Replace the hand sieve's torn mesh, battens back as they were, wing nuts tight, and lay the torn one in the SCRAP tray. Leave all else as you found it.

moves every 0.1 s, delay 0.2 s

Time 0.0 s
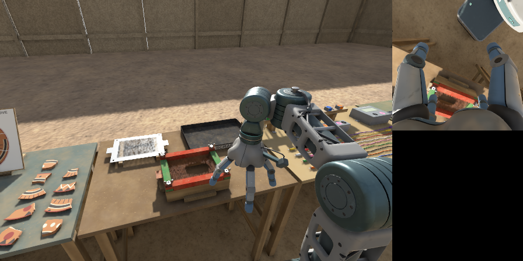C531 R533609355500600500400500502161t500407658i593500658m500593658r407500658e558553296 E501531

hold
R499500500
R497500498500503500500
R492500496500506500500
R487500493500510500500e500499490
R485501491500514500500e502499486
R485501488500516501500e504499484
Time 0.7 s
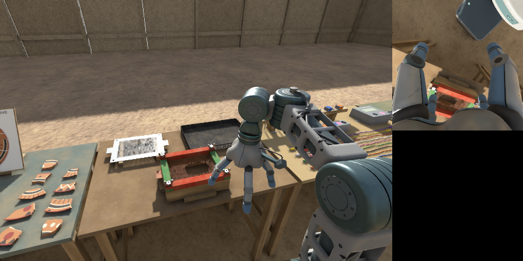C531 R532609355500600500400500506161t500407658i593500658m500593658r407500658e558553295 E501531

R486502486500518501500e505499484
R488502484500518500500e506500484
R491503484500518500500e508502486
R495503485500516500500e509502488
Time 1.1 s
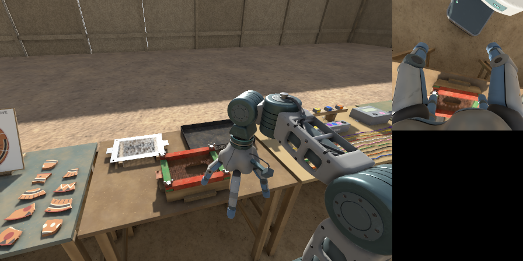C531 R525610350499600500404499529161t500407658i593500658m500593658r407500658e559553289 E501531

R498503487500514500500e508501490
R499503490500511500500e507501493
R499502494500506499500
hold
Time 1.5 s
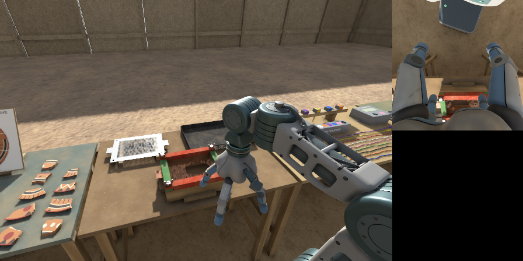C531 R523611343500600500414500551161t500407658i593500658m500593658r407500658e563553284 E501531

R500500499500501500500
hold
hold
hold
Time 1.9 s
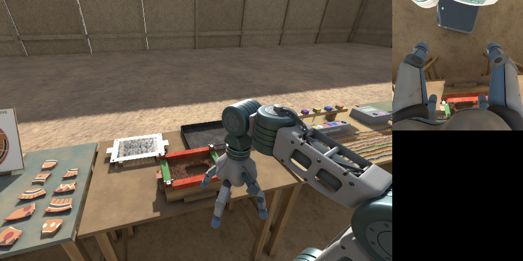C531 R523611342500600500417500556161t500407658i593500658m500593658r407500658e564553283 E501531

B502500496
B506500488
B511500476
R501501501 B516499466
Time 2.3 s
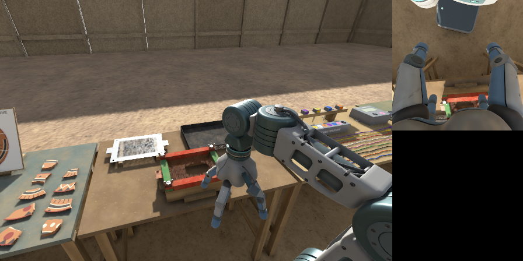C531 R523611342500600500417500556161t500407658i593500658m500593658r407500658e564553283 E501531

B521499457
B525499449
B529498442
R501500501 B532498435
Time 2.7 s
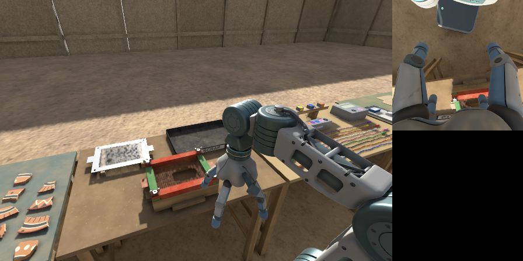C531 R523611342500600500417500556161t500407658i593500658m500593658r407500658e565553284 E501531

B535498431
B537498427
B538497423
B538497421
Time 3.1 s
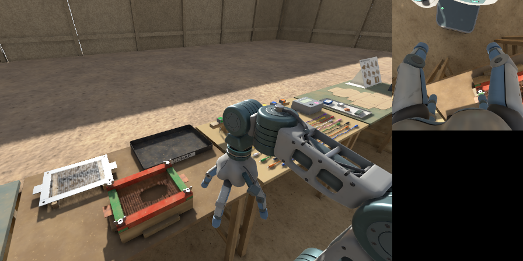C531 R523611342500600500417500556161t500407658i593500658m500593658r407500658e564553283 E501531

B538497423
B538497425
B537497427
B535497431
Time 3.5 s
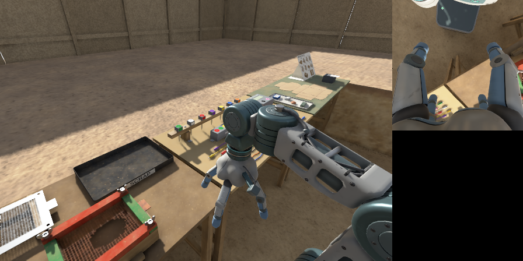C531 R523611342500600500417500556161t500407658i593500658m500593658r407500658e564553283 E501531

B532498437
B529498444
B525498450
B521499458
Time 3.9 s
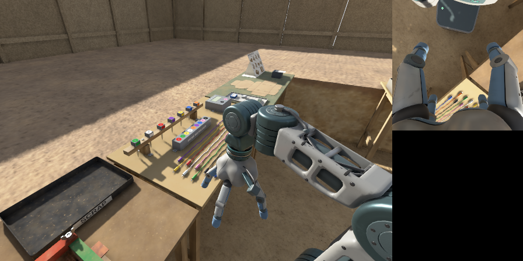C531 R523611342500600500417500556161t500407658i593500658m500593658r407500658e564553283 E501531

B516499468
R499499499 B511499477
B506499486
R499499499 B503499496
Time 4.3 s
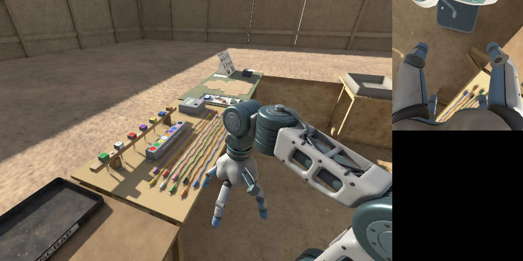C531 R523611342500600500417500556161t500407658i593500658m500593658r407500658e564553283 E501531

B501499505
B502499514
B504499523
B507499532
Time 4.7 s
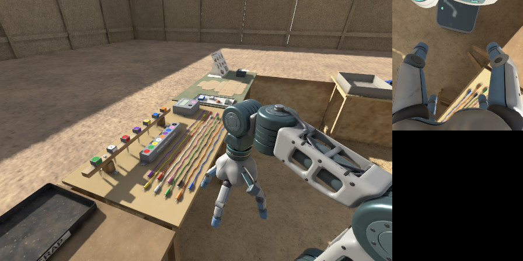C531 R523611342500600500417500556161t500407658i593500658m500593658r407500658e564553283 E501531

R499500500 B508500541
B509500549
R499500500500499500500 B510500555
B512500561
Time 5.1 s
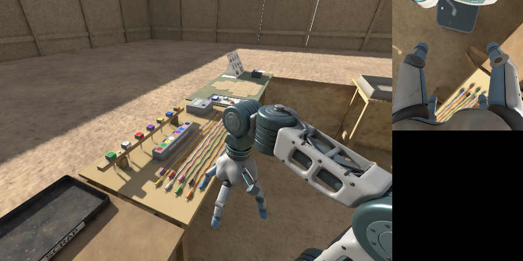C531 R523611342500600500417500556161t500407658i593500658m500593658r407500658e563553284 E501531

B513500568
B514500575
R499500499 B515501579
B516501582
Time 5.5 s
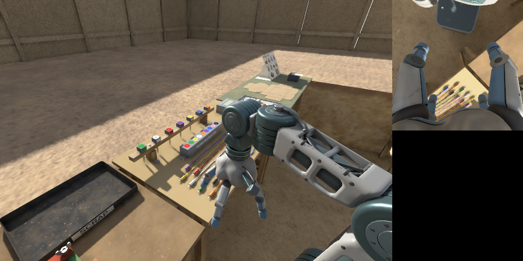C531 R523611342500600500417500555161t500407658i593500658m500593658r407500658e564553283 E501531

B516501584
B516501586
B517501587
B517501586
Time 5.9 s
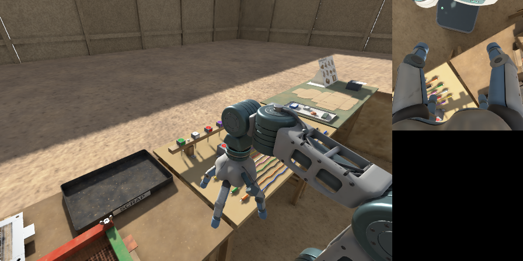C531 R522611342500600500417500556161t500407658i593500658m500593658r407500658e564553283 E501531

B516501585
B515501583
B515501579
B515501574
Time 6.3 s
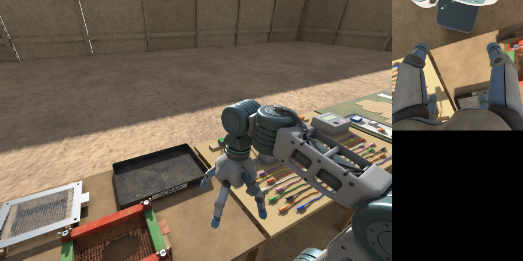C531 R522611342500600500417500555161t500407658i593500658m500593658r407500658e564553283 E501531

B514501569
B512501563
B511501556
R501500500 B510501548
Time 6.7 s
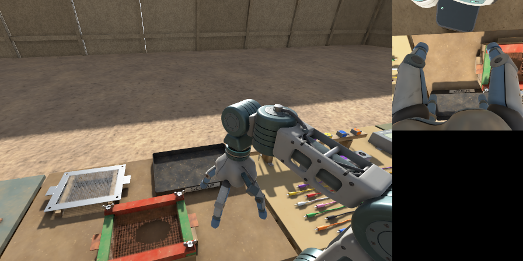C531 R522611342500600500417500556161t500407658i593500658m500593658r407500658e564553283 E501531

B508500540
B506500532
B505500523
B503500515
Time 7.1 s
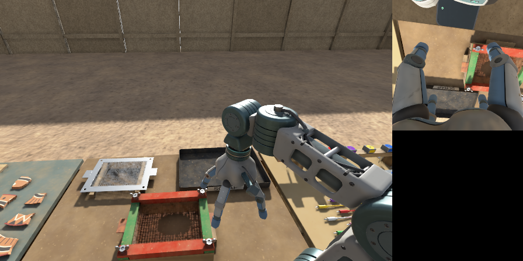C531 R523611342500600500417500555161t500407658i593500658m500593658r407500658e563553283 E501531

R501500500
hold
hold
hold
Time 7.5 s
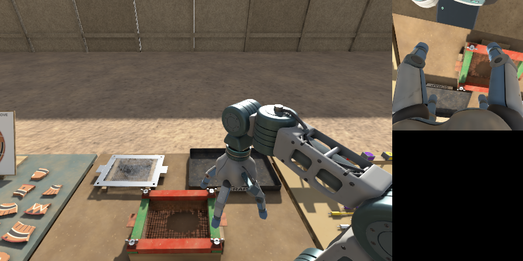C531 R523611342500600500417500555161t500407658i593500658m500593658r407500658e564553283 E501531

hold
hold
hold
E501501
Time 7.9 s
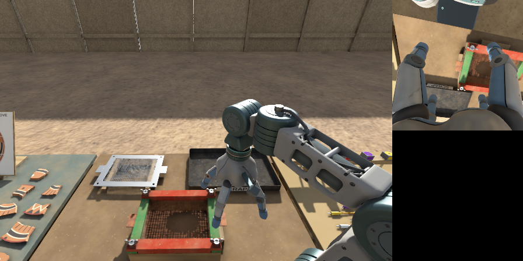C531 R523611342500600500417500556161t500407658i593500658m500593658r407500658e564553283 E501531

E507516
E517541
E526565
E529572
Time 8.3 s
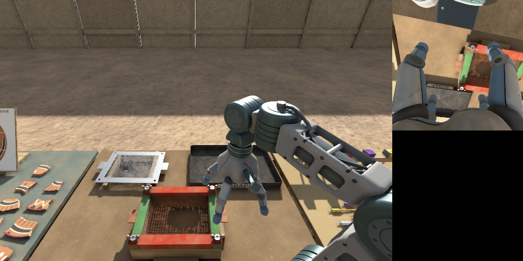C533 R525610342500600500418500557161t500407658i593500658m500593658r407500658e565552282 E502533

E522555
hold
hold
hold
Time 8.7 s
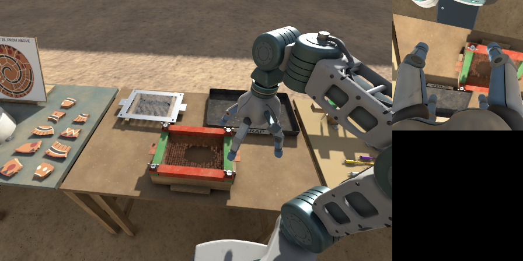C549 R538604341500600500425500566161t500407658i593500658m500593658r407500658e571546278 E509549

hold
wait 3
R500496500e500497500
R500489500e500489500
R500482500e500482500
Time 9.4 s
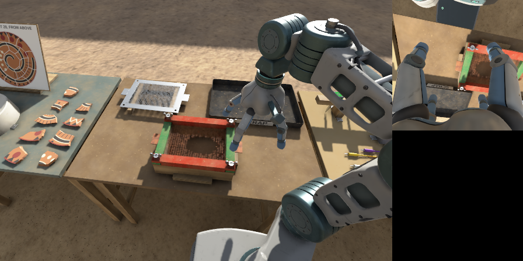C550 R538604341500600500425500566161t500407658i593500658m500593658r407500658e571545278 E509550

R500477500e500479500
R500477500e500479500
R500483500e500479500
R500491500e500487499
